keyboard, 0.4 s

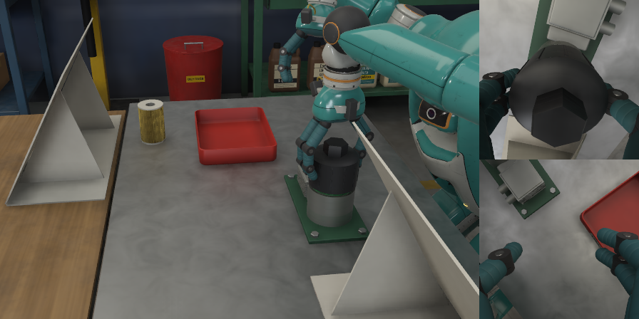R 143 373 1035, -15 94 -31, -90 0 44, 77, tips 0 -48 145, 12 47 146, -12 47 146. L 163 445 799, 0 100 -1, 93 0 36, 75, tips 0 47 146, 12 -45 147, -12 -46 147. Base. Camera 556, 0 48 88, 100 0 0

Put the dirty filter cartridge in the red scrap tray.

L> q48 x15
